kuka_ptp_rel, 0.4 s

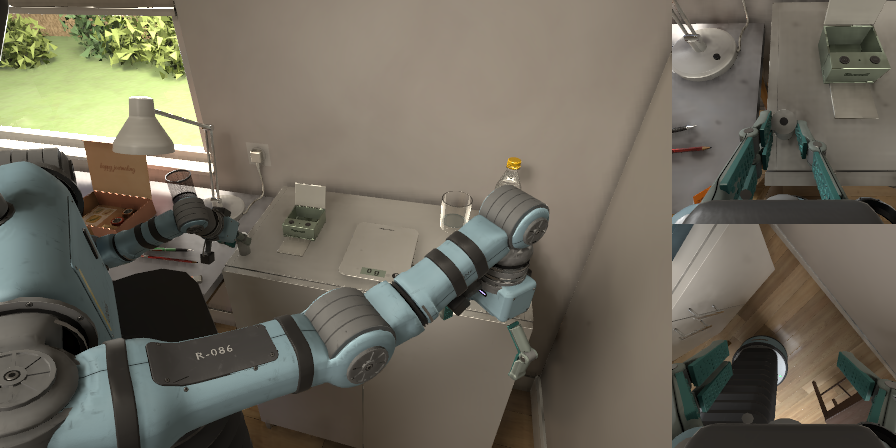R joints 70 0 45 0 -115 0, 553 -212 191, 0 0 -100, 0 -100 0, 120. L joints -11 30 127 -3 -91 57, 348 404 56, 45 46 -77, 71 -71 -1, 29. Torso joints 352. Camera 182 -484 722, 36 72 -59, 88 -47 -4

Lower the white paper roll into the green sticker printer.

R: PTP_REL {A1 0.02, A2 0.06, A3 -0.08, A4 0.05, A5 0.06, A6 -0.04}
L: PTP_REL {A1 6.25, A2 4.71, A3 1.18, A4 8.05, A5 -6.99, A6 6.24}
L: GRIP(23.4)
